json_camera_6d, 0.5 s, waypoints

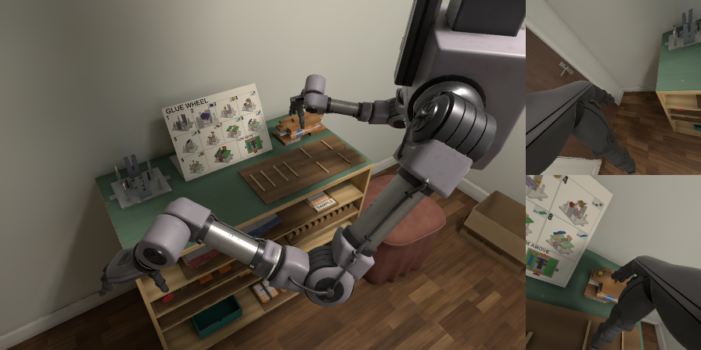R 145 -236 1472, 0 76 65, -29 -63 72, 96, tips 15 -13 123, 25 101 126, 5 106 125, -16 106 122, -40 102 103. L -275 240 787, -1 76 65, 96 18 -20, 96, tips 15 12 123, 26 -105 124, 5 -106 125, -16 -106 122, -40 -102 103. Base. Camera 954, 1 -76 -65
{"right": {"position": [0.145, -0.236, 1.472], "rotation": [-0.957, 0.190, -0.220, -0.290, -0.626, 0.724], "gripper": 0.096, "thumb": [0.015, -0.013, 0.123], "index": [0.025, 0.101, 0.126], "middle": [0.005, 0.106, 0.125], "ring": [-0.016, 0.106, 0.122], "little": [-0.040, 0.102, 0.103]}, "left": {"position": [-0.275, 0.240, 0.787], "rotation": [0.262, -0.629, 0.731, 0.965, 0.176, -0.195], "gripper": 0.096, "thumb": [0.015, 0.012, 0.123], "index": [0.026, -0.105, 0.124], "middle": [0.005, -0.106, 0.125], "ring": [-0.016, -0.106, 0.122], "little": [-0.040, -0.102, 0.103]}, "base": [0.000, 0.000, 0.000]}

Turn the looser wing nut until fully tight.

{"done": true}
